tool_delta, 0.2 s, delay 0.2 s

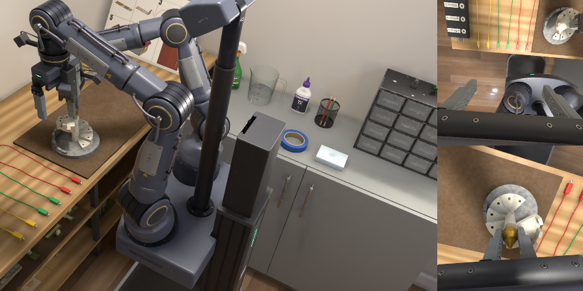R -325 973 1195, 0 100 0, -9 0 -100, 24. L -286 737 932, 0 100 0, 43 0 90, 110. Base. Camera 1983, 10 66 75, 99 -14 0

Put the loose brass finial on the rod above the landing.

R500499509500500500476 L500500500500500500500
